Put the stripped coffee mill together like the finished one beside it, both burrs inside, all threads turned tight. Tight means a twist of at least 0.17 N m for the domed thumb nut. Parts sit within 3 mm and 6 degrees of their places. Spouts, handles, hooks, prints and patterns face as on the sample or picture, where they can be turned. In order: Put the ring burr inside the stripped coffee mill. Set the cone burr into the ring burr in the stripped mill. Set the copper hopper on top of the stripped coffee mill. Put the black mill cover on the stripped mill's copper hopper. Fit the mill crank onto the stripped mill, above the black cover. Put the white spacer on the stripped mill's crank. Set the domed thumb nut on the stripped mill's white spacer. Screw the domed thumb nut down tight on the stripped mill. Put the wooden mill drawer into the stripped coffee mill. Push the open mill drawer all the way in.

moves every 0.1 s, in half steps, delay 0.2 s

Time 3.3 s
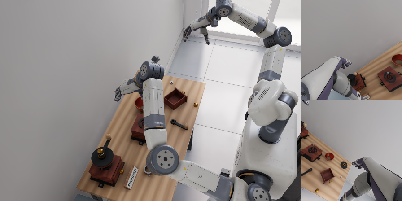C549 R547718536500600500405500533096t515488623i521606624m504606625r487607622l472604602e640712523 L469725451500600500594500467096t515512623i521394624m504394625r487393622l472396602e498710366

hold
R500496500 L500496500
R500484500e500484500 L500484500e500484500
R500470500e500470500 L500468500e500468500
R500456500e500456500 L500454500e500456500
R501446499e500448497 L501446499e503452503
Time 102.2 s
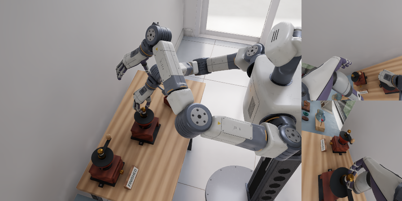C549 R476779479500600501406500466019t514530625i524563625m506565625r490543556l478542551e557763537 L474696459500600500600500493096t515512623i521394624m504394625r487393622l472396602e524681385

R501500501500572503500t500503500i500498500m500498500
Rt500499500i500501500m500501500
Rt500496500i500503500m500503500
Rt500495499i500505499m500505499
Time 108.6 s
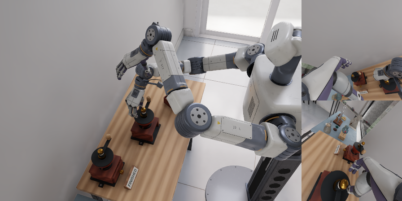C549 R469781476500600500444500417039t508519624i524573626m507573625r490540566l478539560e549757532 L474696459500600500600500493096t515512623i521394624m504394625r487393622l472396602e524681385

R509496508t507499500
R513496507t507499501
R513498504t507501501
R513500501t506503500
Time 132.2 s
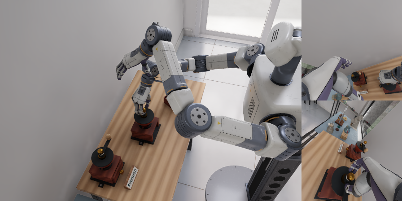C549 R476781480500600500443500418037t515521624i524572625m506573625r490540566l479539559e555759538 L474696459500600500600500493096t515512623i521394624m504394625r487393622l472396602e524681385

R499500499t500504500i500497500m500496500
Rm500496500
R500500500t500503500i500497500m500496500
Rt500503500i500497500m500496500
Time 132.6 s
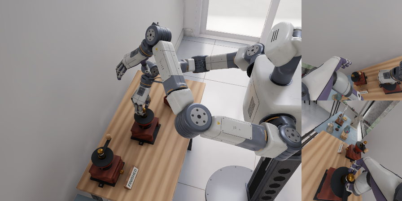C549 R476782480500600500443500418027t515526624i524568625m506567625r490540566l479539559e555759538 L474696459500600500600500493096t515512623i521394624m504394625r487393622l472396602e524681385

Rt500504500m500501500
Rt500504500i500497501m500501500
Rt500499500
Ri500496500
Rt501506499i499498499m500497499
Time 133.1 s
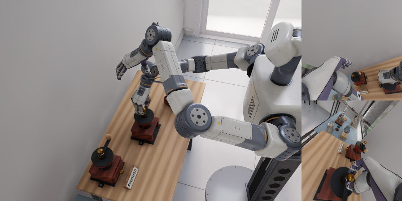C549 R476782480500600500443500418023t515528624i524565625m506567625r490540566l479539559e555759538 L474696459500600500600500493096t515512623i521394624m504394625r487393622l472396602e524681385

Rt502517495i498493497m500492497r500501498l500500498
Rt502518495r500500497l501500497
Rt501514496i499494498m500495498r500500497
Rt501515496i499492498m500493498r500500497l501501497
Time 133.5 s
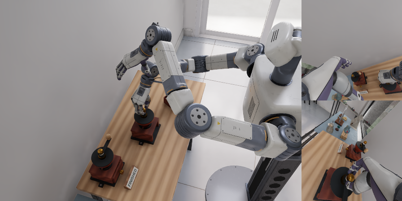C549 R476782480500600500443500418020t515530624i524564625m506566625r490540565l479539559e555759538 L474696459500600500600500493096t515512623i521394624m504394625r487393622l472396602e524681385

Rt501518494i499491497m499491497r500500497
Rr500500497l500500498
Rt501519494r500500497l500500498
Rm500492497l500500498
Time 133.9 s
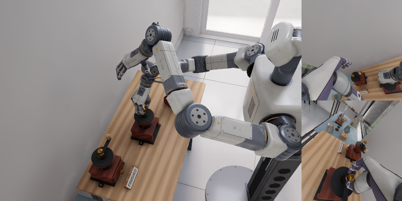C549 R476782480500600500443500418019t515530624i524564625m506565625r490540561l479540555e555759538 L474696459500600500600500493096t515512623i521394624m504394625r487393622l472396602e524681385

Rr500501497l500501498
hold
hold
Rr499501499l500501499
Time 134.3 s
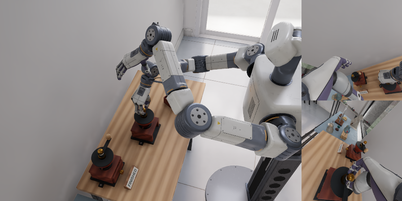C549 R476782480500600500443500418019t515531624i524564625m506565625r490541558l479540552e555759538 L474696459500600500600500493096t515512623i521394624m504394625r487393622l472396602e524681385

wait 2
R500498500500524500500r500502499
R500500500500548500500
R500500500499558501500
R500498500500556500500
